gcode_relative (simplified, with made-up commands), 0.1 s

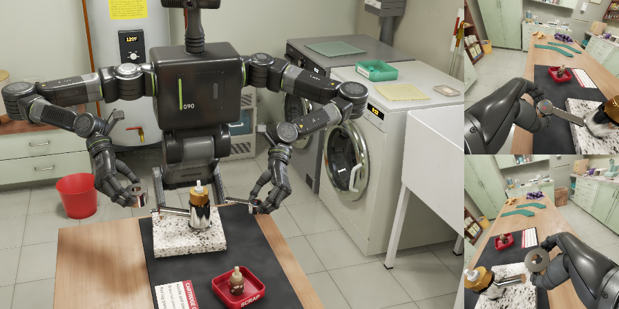R 472 -262 165, 31 63 -71, 90 -45 0, 51, tips 15 12 124, 24 78 125, 7 78 125, -10 41 58, -22 41 52. L 504 62 96, 17 -68 -71, -97 -24 0, 33, tips 15 -21 124, 24 -69 125, 6 -68 126, -10 -42 56, -22 -42 51. Base. Camera 1572 -306 850, -85 24 -47, 27 96 0

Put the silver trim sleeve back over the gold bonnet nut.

T1 G91 G1 X0.6 Y17.4 Z14.8 A0.0 B0.0 C-0.2 S35.6
T2 G91 G1 X0.0 Y0.0 Z0.0 A0.0 B0.0 C0.0 S18.5
